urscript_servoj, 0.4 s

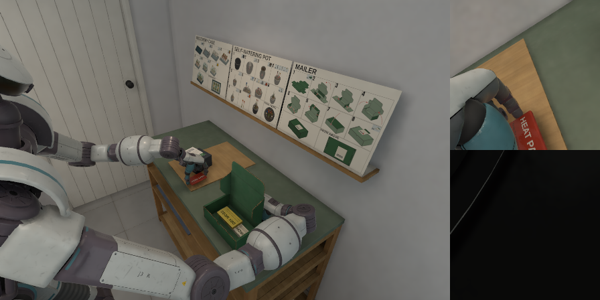R joints 59 18 -22 51 100 -98 -85, 729 -116 45, -25 55 -80, -5 81 58, 24, tips 21 28 153, 22 89 154, 9 55 93. L joints 39 43 -36 113 20 -76 49, 661 234 38, 0 0 -100, -100 -10 0, 61, tips 21 -2 153, 21 -112 154, 9 -54 80. Torso joints 516. Base. Camera 220 -685 866, 47 69 -55, 83 -56 -1
servoj([1.0262, 0.3153, -0.3807, 0.8929, 1.7469, -1.7104, -1.4774]) # right
rq_move(204) # right
set_thumb([0.021, 0.028, 0.153]) # right
set_index([0.022, 0.089, 0.154]) # right
set_middle([0.009, 0.055, 0.093]) # right
servoj([0.6835, 0.7515, -0.6354, 1.9766, 0.3515, -1.3274, 0.8607]) # left
rq_move(124) # left
set_thumb([0.021, -0.002, 0.153]) # left
set_index([0.021, -0.112, 0.154]) # left
set_middle([0.009, -0.054, 0.080]) # left
set_torso([0.516])
set_base([0.000, 0.000, 0.0000])

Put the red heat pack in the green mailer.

servoj([1.0261, 0.3144, -0.3814, 0.8886, 1.7464, -1.7105, -1.4802]) # right
rq_move(205) # right
set_thumb([0.022, 0.028, 0.153]) # right
set_middle([0.009, 0.054, 0.092]) # right
servoj([0.7736, 0.7843, -0.6006, 2.0644, 0.4769, -1.4515, 0.8191]) # left
rq_move(157) # left
set_thumb([0.021, -0.012, 0.154]) # left
set_index([0.022, -0.101, 0.155]) # left
set_middle([0.009, -0.055, 0.079]) # left
set_base([0.000, 0.000, 0.0001])
